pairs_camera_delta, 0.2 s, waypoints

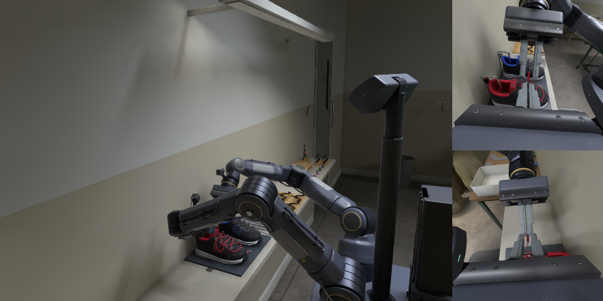R -34 251 1178, -33 81 -48, -87 -7 48, 15. L -47 278 1157, 45 22 86, 88 7 -48, 2. Base. Camera 719, -4 -97 -23

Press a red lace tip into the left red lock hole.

R: position x=+0 y=+2 z=+1 | L: position x=+0 y=+0 z=+0 grip=-2 | base forward=+0 left=+0 turn_left=+0.0
